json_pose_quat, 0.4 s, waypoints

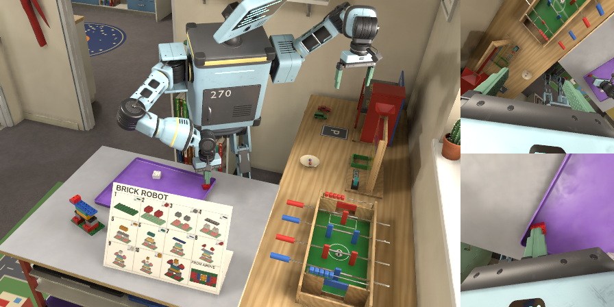R 359 -168 49, 0 0 -100, 11 -99 0, 0. L 473 353 512, 0 0 -100, 0 -100 0, 110. Base. Camera 1686 -427 1175, -78 21 -59, 24 97 3
{"right": {"position": [0.359, -0.168, 0.049], "rotation": [0.001, 0.998, 0.055, -0.001], "gripper": 0.000}, "left": {"position": [0.473, 0.353, 0.512], "rotation": [0.000, 1.000, 0.000, 0.000], "gripper": 0.110}, "base": [0.000, 0.000, 0.000]}

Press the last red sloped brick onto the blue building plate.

{"right": {"position": [0.357, -0.170, 0.041]}, "left": {"position": [0.474, 0.354, 0.512]}}
